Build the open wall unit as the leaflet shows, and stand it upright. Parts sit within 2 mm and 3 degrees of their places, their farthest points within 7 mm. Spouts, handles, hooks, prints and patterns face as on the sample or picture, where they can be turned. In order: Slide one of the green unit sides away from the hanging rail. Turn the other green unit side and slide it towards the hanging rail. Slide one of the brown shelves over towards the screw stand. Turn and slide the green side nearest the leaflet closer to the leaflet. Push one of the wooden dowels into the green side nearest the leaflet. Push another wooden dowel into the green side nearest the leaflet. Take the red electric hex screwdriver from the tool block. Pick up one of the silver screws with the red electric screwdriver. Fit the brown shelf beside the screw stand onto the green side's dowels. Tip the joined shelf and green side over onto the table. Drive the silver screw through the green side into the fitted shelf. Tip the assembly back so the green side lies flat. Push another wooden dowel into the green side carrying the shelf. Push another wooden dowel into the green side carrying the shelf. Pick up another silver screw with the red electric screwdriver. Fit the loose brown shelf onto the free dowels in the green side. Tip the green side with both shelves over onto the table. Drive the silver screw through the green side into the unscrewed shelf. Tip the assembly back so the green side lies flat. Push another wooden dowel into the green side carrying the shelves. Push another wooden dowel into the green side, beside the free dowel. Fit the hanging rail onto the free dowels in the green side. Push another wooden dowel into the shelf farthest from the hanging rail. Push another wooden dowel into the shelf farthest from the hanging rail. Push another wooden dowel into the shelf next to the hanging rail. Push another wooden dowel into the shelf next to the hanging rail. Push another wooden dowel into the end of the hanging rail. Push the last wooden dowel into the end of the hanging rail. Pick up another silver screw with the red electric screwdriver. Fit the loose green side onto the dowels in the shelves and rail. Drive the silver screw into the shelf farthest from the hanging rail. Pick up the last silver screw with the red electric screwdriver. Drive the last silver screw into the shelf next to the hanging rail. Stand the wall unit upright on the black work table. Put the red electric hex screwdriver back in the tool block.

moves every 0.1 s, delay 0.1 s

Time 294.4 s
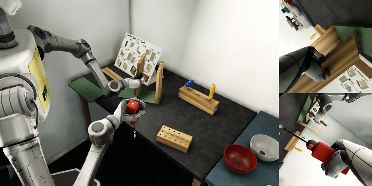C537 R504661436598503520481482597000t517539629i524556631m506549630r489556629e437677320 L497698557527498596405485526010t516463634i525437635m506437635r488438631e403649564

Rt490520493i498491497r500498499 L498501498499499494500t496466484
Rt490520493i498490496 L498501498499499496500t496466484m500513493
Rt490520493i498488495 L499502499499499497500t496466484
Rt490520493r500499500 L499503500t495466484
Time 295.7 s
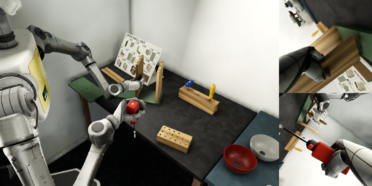C537 R504661436598503520481482597000t517539629i524556631m506549630r489556629e437677320 L497701557525499597403494525010t516463634i525437635m507438635r488438631e403654561

Rt491520493r500498499 L499501499501500499500t494466484
Rt491520493 L499500500t494466484
Rt491520493 L499500500t494466484
Rt491520493 L499500499t494466484
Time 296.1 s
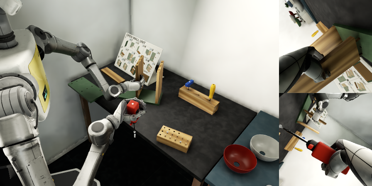C537 R504661436598503520481482597000t517539629i524556631m506549630r489556629e437677320 L497702557525497597403495525010t516463634i525437635m507438635r488438631e403655560

Rt491520493r500499500 L499500499t494466484i498516494
Rt491520493 L499500499t494466484
Rt491520493 L499501499t494466484
Rt491520493 L499503500t494466484
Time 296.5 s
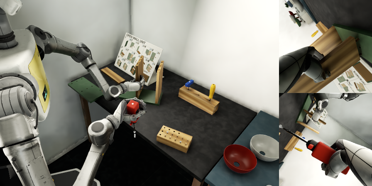C537 R504661436598503520481482597000t517539629i524556631m506549630r489556629e437677320 L497703557525497597403495525010t516463634i526437635m507438635r488438631e403655560

Rt491520493 L499505500t494466484
Rt491520493 L498506499t494466484
Rt491520493 Lt494465484
Rt491520493 L499503500t494465484
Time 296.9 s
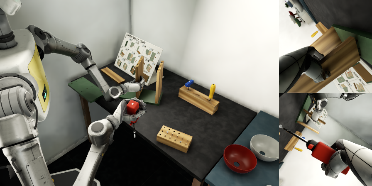C537 R504661435598503520481482597000t517539629i524556631m506549630r489556629e437677320 L497704557525497597403496525010t516463634i526437635m507438635r488438631e403656559

Rt491520493 Lt494465484
Rt491520493 Lt494465484
Rt491520493r500498499 L499499500500500500500t494465484
Rt491520493 Lt494465484
Rt491520493 Lt494465484
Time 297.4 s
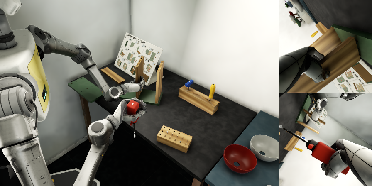C537 R504661435598503520481482597000t517539629i524556631m506549630r489556629e437677320 L497704557525497597403496525010t516463634i526437635m507438635r488438631e403656559

Rt491520493i498489496r500499500 L499499500t494465484
Rt491520493 L499498500t494465484
Rt491520493 Lt493466484
Rt491520494 Lt493466484
Rt491520494 Lt493466484
Rt491520493 Lt493466484
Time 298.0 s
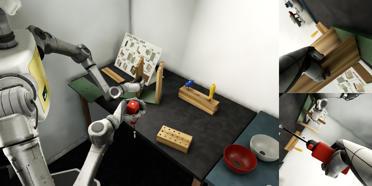C537 R504661436598503520481482597000t517539630i525556631m506549630r489556629e438677320 L497704557525497597403496525010t516463634i526437635m507438635r488438631e403656559

Rt491521493 Lt493466484
Rt491521493 Lt493466484
Rt491521493 Lt493466484
Rt492521493 Lt493466484
Rt492521493 L499499499t496479493i498509497m499508497r500504498
Rt492521493 Lt499496499i500502499m500501499r500501500
Rt492521493 Lt500501500i500499500m500499500r500499500
Rt492521493
Rt492521493 Li500499500m500499500r500499500
Rt492521493 Lt500500499i500499500r500499500
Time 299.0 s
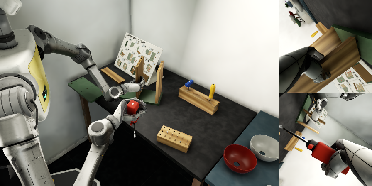C537 R504661436598503520481482597000t517539630i525556631m506549630r489556629e437677320 L497704557525497597403496525015t516466634i526435635m507435635r488436631e403656559

Rt492521493 Lt500503500i500496500m500496500r500496500
Rt492521493 Lt499507500i500492500m500492500r500491500
Rt492521493
Rt492521493 Lt500503500i499496500m499496500
Rt492521493
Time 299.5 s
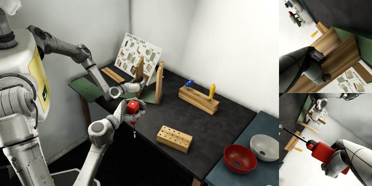C537 R504661436598503520481482597000t517539630i525556631m506549630r489556629e437677320 L497704557525497597403496525028t515472634i526427635m507428635r488428631e403656559

Rt492521493
Rt492521493 L499496500499500500500
Rt492521493 L499490501
Rt492521493 L499481503498500500500
Rt492521493 L500469504496501500500
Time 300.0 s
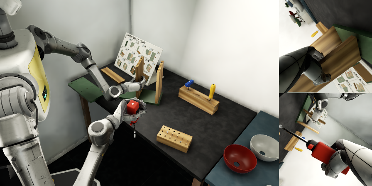C537 R504661436598503520481482597000t517539630i525556631m506549630r489556629e437677320 L497702557525498597403496525029t515472634i525427635m506428635r488427631e402654561

Rt492521493 L500458504494501500500e495475518
Rt492521493 L500452505494500500500e496471519
Rt493521493 L501448505494500500500e496469518
Rt493521493 L501447505494500500500e495469516
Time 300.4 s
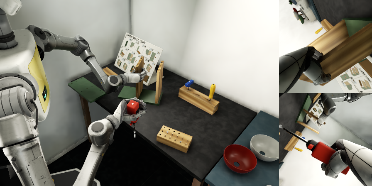C537 R504661436598503520481482597000t517539630i525556631m506549630r489556629e438677320 L497686559526506596403497526029t515472634i525427635m506428635r488427631e400645568

Rt493521493 L499451506494500500500e494471514
Rt493521493 L494463506495500500500
Rt493521493i497488495 L490477505497500499500
Rt493521493 L488490504
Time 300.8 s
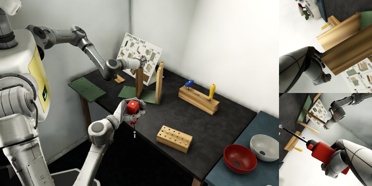C537 R504661436598503520481482597000t517539630i525556631m506549630r489556629e437677320 L497667562526515595404499527029t515472634i525427635m506428635r488427631e396632574

Rt493521493 L488501503
Rt493521493 L493509501
Rt493521493i499487495 L497513500
Rt493521493 L499512500
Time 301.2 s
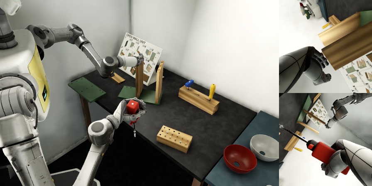C537 R504661436598503520481482597000t517539630i523556631m506549630r489556629e438677320 L493667563526516595404500527029t515472634i525427635m506428635r488427631e392631575

Rt493521493 L499513499i501500500
Rt493521493i499488495 L499515499
Rt493521493 L499517500
Rt493521493 L499519500i503499501e503505498
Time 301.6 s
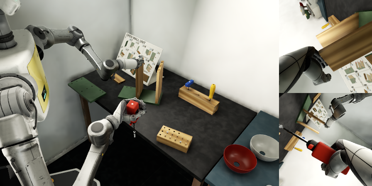C537 R504661435598503520481482597000t517539630i524556631m506549630r489556629e438677320 L493670563526514595404502526028t515472634i522428635m506428635r488427631e393634574

Rt493521493i498489496 L499519500i504499501
Rt493521493 L498517500i506499501
Rt493521493 Li507498501
Rt493521493 L499516501
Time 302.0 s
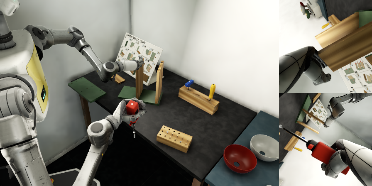C537 R504661435598503520481482597000t517538630i524556631m506549630r489556629e438677320 L493672563527513596404504526028t515472634i520428635m506427635r488427631e393635574

Rt493521493 Li508498501
Rt493521493 Li509498501
Rt493521493 L498513501
Rt493521493 L498506501i509498500
Rt493521493 L502498500i509498500
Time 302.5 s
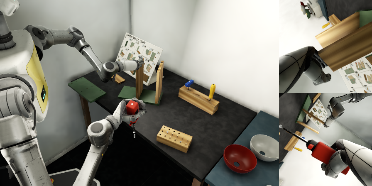C537 R504661435598503520481482597000t517538630i524556631m506549630r489556629e438677320 L493671563527513596404505526028t515472634i522428635m506427635r488427631e393635574

Rt493521493 L510491497i508498500
Rt493521493 L513496494
Rt493521493 L510517491503501501500i504495501
Rt493521493 L504537491505500500500i497499500e511524486
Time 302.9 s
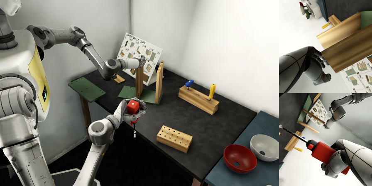C537 R504661436598503520481482597000t517538630i524556631m506549630r489556629e438677320 L497669562526515595404501526028t515472634i531427635m506427635r488427631e396634574

Rt493521493 L500547492506500499500i494501500e510528483
Rt493521493 L499548492505501498500e508529482
Rt493521493 L498549493505501499500e507530481
Rt493521493 L498544494505500499500e507527481
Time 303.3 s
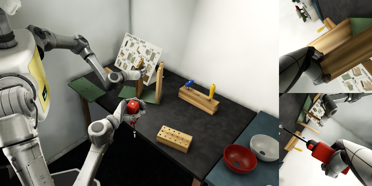C537 R504661436598503520481482597000t517538630i524556631m506549630r489556629e437677320 L498688559527507596404500527029t515472634i526427635m506427635r488427631e400646567

Rt493521493i498488495 L499534494503500499500
Rt493521493 L499525495502501499500
Rt493521493 L499517497
Rt494521493 L499511498501500500500
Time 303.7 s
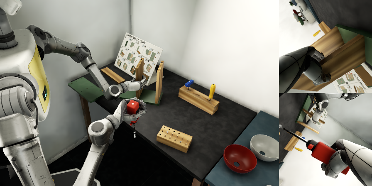C537 R504661436598503520481482597000t517538630i525556631m506549630r489556629e438677320 L498704556527501596404500527028t515472634i525427635m506427635r488427631e402656560

Rt494521493 L499508498
Rt494521493 L499505499
Rt494521493 L499501499500500500500
Rt494521493
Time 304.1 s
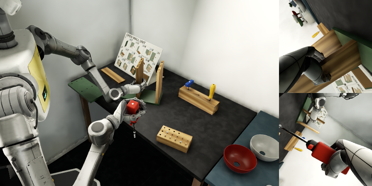C537 R504661436598503520481482597000t517538630i525555631m506549630r489556629e437677320 L498708556527500596404500527028t515472634i525427635m506427635r488427631e403658558

Rt494521493 L499499500
Rt494521493
Rt494521493
Rt494521493 Li500501500m500501500r501501500
Rt494522493 Lt500497500i500504500m500504500r501505500
Rt494522493 Lt501496500i500505500m500505500r500505500
Rt494522493 Li500505500m500505500r500505500
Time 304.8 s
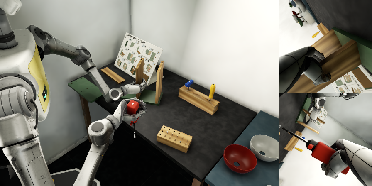C537 R504661436598503520481482597000t517538630i525556631m506549630r489556629e437677320 L498708556527500596404500527025t515471634i525430635m506430635r489430631e403658558

Rt494522493 Lt500502500i500505500m500505500r500505500
Rt495522493 Li500505500m500505500r500505500
Rt495522492 Li499505500m500505500r500505500
Rt495522492 Li499505500m500505500r500505500
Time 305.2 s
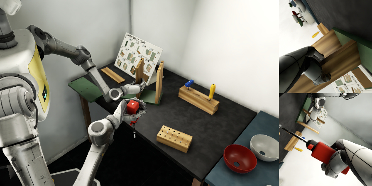C537 R504661436598503520481482597000t517538630i525556631m506549630r489556629e437677320 L498708556527500596404500527019t515472634i525436635m506436635r489437631e403658558

Rt495522493 Li500505500m500505500r500505500
Rt495521493 Li500505500m500505500r500505500
Rt495521493 Lt500497500m500501500r500505500
Rt495522493 Lt501486497i499506497m500503498r500503499
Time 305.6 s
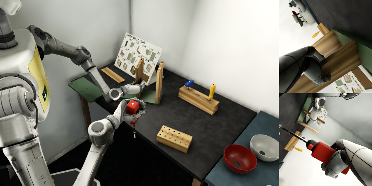C537 R504661436598503520481482597000t517539630i525556631m506549630r489556629e437677320 L498708556527500596404500527015t515472634i525442636m506442636r489442632e403658558

Rt495522493 Lt503473492i497513494m500507496r500505498
Rt495522493 Lt504463485i496519490m499510494r500508497
Rt495522493 Lt504464485r500508497
Rt495522492 Lt504463485i496521490m499512494r500508496
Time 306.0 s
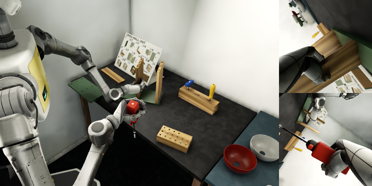C537 R504661436598503520481482597000t517538630i525556631m506549630r489556629e437677320 L498708556527500596404500527010t515469634i526443635m506442635r488443632e403658558

Rt495522492 Lt504463485r500509496
Rt495522493 Lt504463485r501508496
Rt495521493 Lt504463484
Rt495521493 L499499496t504463484
Rt495522493 L500499490500501499500t504463484
Rt495522493 L502499483t503463484
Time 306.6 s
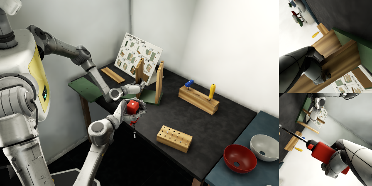C537 R504661436598503520481482597000t517539630i525556631m506549630r489556629e437677320 L498708556527500596404500527010t515469634i524443635m505443635r489443632e403659557

Rt496522493 L504499478500502500500t503463484e510505491
Rt496522492 L505499473t503463484e512506490
Rt496522492 L505499470500502499500t503463484e511509487
Rt496522492 L505499469500503499500t503463484e510510486
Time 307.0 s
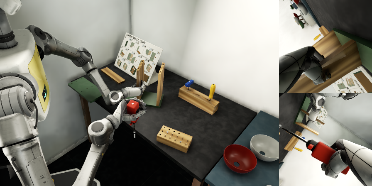C537 R504661436598503520481482597000t517538630i525556631m506549630r489556629e437677320 L500708547529500596404499529010t515469634i524443635m505443635r489443632e406661554

Rt496521493i497488495 L505499469t503463484e511509485
Rt496521493 L505499469500502499500t503463484i496520490e511509485
Rt496521493 L505499470500502499500t503463484e511509484
Rt496521493 L504499475500502500500t503463484
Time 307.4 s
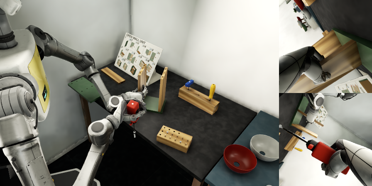C537 R504661436598503520481482597000t517539630i524556631m506549630r489556629e438677320 L503708535532500595405500532010t515469634i525443635m505443635r489443632e410665548

Rt496521493 L502499481500502500500t503463484
Rt496521493 L501499487t503463484
Rt496521493 L501499491t502463484
Rt496521493 L500499494t502463484
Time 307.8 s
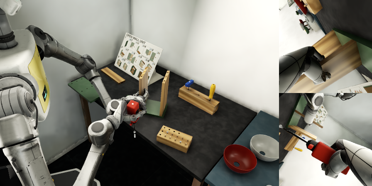C537 R504661435598503520481482597000t517539630i524556631m506549630r489556629e438677320 L505708526533500594406500533010t515469634i526443635m505443635r489443632e413667544

Rt496521493 Lt502463484
Rt496521493 Lt502463484
Rt496521493 Lt502463484
Rt496522493 Lt502463484
Rt496522493 L500498501499502500500t502463484m501511494
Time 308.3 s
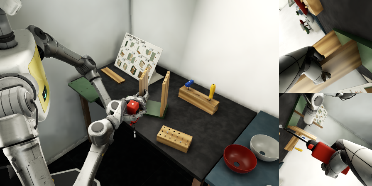C537 R504661436598503520481482597000t517539630i524556631m506549630r489556629e438677320 L505708525534500594406500534010t515469634i526443635m505443635r489443632e413668543

Rt496522493 L502496503496503501500t502463484m501511495
Rt496522493 L504492509492502503500t502463484m500510495
Rt496522492 L505487515489501504500t502463484
Rt496522492 L506484520486500504500t502463484
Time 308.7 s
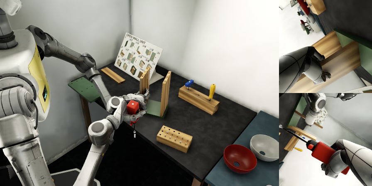C537 R504661435598503520481482597000t517538630i524556631m506549630r489556629e437677320 L506707527536509593407500536010t515469634i526443635m507443635r489443631e412666546

Rt496522492 L507484522483500505500t502463484r499507497e495477524
Rt496521493 L507484523482500506500t502463484
Rt496521493 L508486524483500506500t502463484
Rt496521493 L508489524483500506500t502463484
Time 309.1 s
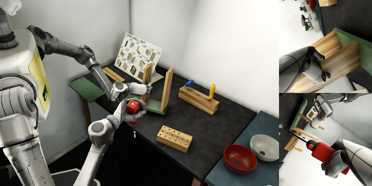C537 R504661436598503520481482597000t517539630i524556631m506549630r489556629e438677320 L510702538534538586407501536010t515469634i526443635m507443635r488443632e408654559

Rt496521493 L508491524483500506500t502463484
Rt496522493 L508494525482500506500t502463484
Rt496522493 L508496526482500506500t502463484e495477515
Rt496522493 L507499524482500506500t502463484e497477513
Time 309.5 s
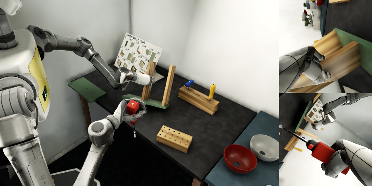C537 R504661436598503520481482597000t517539630i524556631m506549630r489556629e437677320 L514701548530559575407502535010t515469634i526443635m507443635r488443632e405647565

Rt497522492 L506501522483500506500t502463484e498480511
Rt497522492 L502503512482500506500t502463484e499485508
Rt497522492 L498506500482500506500t502463484e500489505
Rt496522493 L496508492482500506500t502463484e502491503
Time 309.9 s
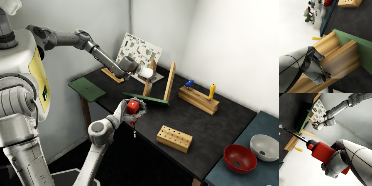C537 R504661436598503520481482597000t517539629i524556631m506549631r489556629e438677320 L516703555523579557406503535010t515469634i526443635m507443635r488443631e404638570

Rt496521493 L496509489483500506500t502463484i494521489e504492502
Rt496521493 L496509489483500506500t502463484i494522489r501508496e504491502
Rt497522493 L495509489483500505500t502463484e506492501
Rt497522493 L495510489483500505500t502463484e507493500
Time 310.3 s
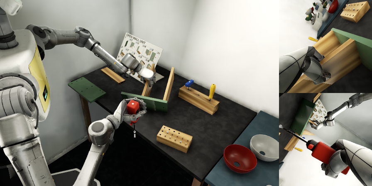C537 R504661436598503520481482597000t517539630i524556631m506549631r489556629e438677320 L514709550515593533406503533010t515469634i526443635m507442636r488443632e404634571

Rt497522493 L494512488484501506500t502463484e509493499
Rt497522492 L495511488486501505500t502464485r500507497e511495498
Rt497523492i498489496 L496509488488501504500t502463485e511494498
Rt497522492 L496507491491500503500t502463484e511495498
